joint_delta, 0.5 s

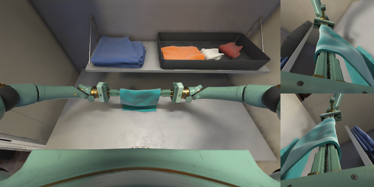R joints 68 43 -115 77 1 67 129, 427 -108 195, 2 100 -7, 33 6 94, 5. L joints 68 42 -115 76 0 69 130, 427 111 197, 0 -100 -6, -35 6 -94, 4. Torso joints 449. Base. Head 0 56. Camera 105 0 674, 56 0 -83, 0 -100 0

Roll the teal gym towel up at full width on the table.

R454492465498531493567502 L455494465501532491568496 E501500
